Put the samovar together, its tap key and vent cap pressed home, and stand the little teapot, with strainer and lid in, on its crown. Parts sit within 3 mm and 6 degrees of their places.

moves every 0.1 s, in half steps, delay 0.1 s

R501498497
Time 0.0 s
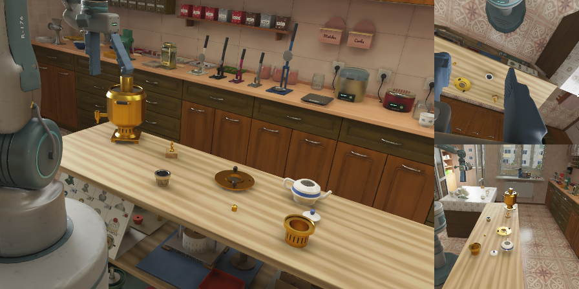C523 R426559495500600500409500541090e419470402

B503503500
B510509500
R497498499 B519518500
B529528500
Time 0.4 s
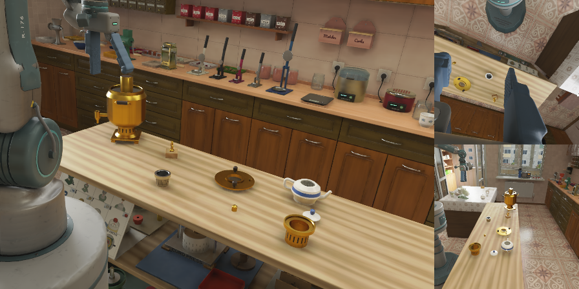C523 R424559500500600501409500541090e418470407

B537536500
B544542500
B547546500
B549547499
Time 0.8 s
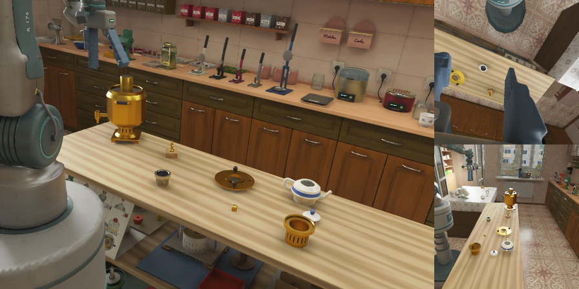C523 R416559524500600500409500541090e410470429

B548547499
B546544500
B540539500
B533531500
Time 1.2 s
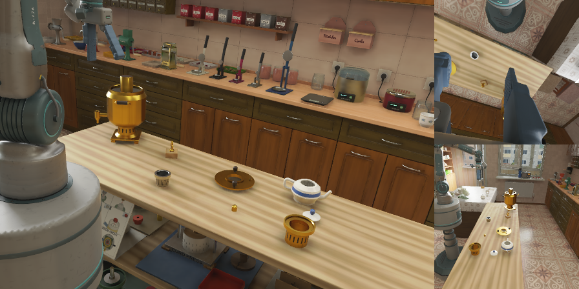C523 R408560545500600500409500541090e401470452

B524523500
B514513500
hold
hold
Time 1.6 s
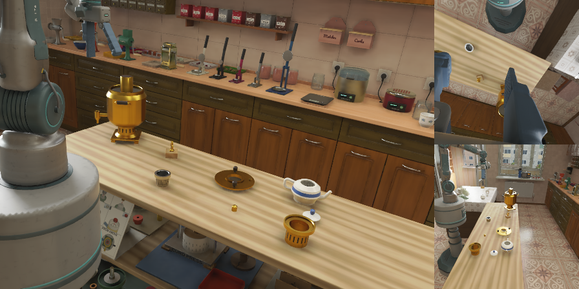C523 R405559553500600500409500541090e398470460

hold
hold
hold
hold
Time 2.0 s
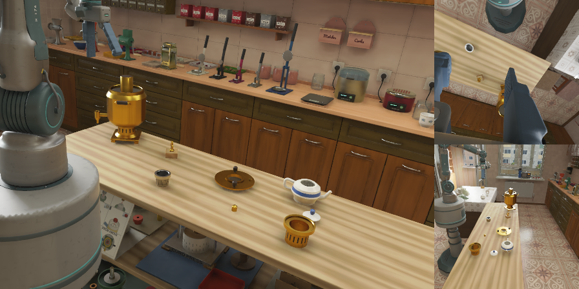C523 R405559553500600500409500541090e398470461

hold
R510508502498492501500
R520520511494482500500
R530534520491472499500
